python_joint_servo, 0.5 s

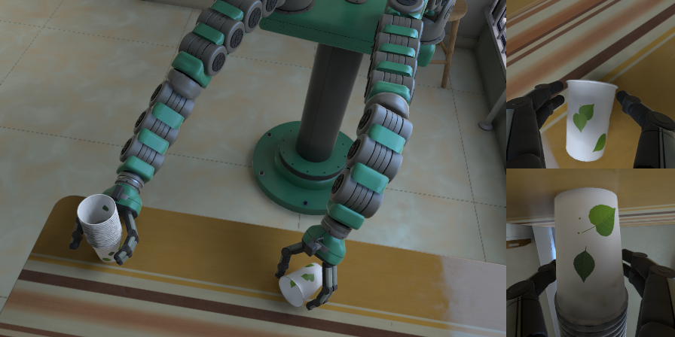R joints 0 30 9 8 -41 -10 -56, 1070 -374 70, 99 2 -15, -2 100 0, 82, tips 0 -50 146, 12 49 147, -12 49 147. L joints -22 32 11 -3 20 20 55, 1007 44 37, 56 -26 -79, -51 -86 -8, 77, tips 0 47 145, 12 -47 146, -12 -47 146. Camera 1469 3 955, -62 -11 -77, -27 96 8
right.servo_j([-0.004, 0.531, 0.165, 0.137, -0.713, -0.177, -0.975])
right.gripper.move(0.082)
right.move_thumb(0.000, -0.050, 0.146)
right.move_index(0.012, 0.049, 0.147)
right.move_middle(-0.012, 0.049, 0.147)
left.servo_j([-0.382, 0.567, 0.190, -0.056, 0.342, 0.356, 0.958])
left.gripper.move(0.077)
left.move_thumb(0.000, 0.047, 0.145)
left.move_index(0.012, -0.047, 0.146)
left.move_middle(-0.012, -0.047, 0.146)

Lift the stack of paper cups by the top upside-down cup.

right.servo_j([0.025, 0.544, 0.140, 0.116, -0.720, -0.163, -0.942])
right.gripper.move(0.069)
right.move_thumb(0.000, -0.045, 0.146)
right.move_index(0.012, 0.040, 0.147)
right.move_middle(-0.012, 0.040, 0.147)
left.servo_j([-0.387, 0.566, 0.193, -0.053, 0.345, 0.353, 0.954])
left.gripper.move(0.068)
left.move_thumb(0.000, 0.044, 0.145)
left.move_index(0.012, -0.043, 0.147)
left.move_middle(-0.012, -0.043, 0.146)
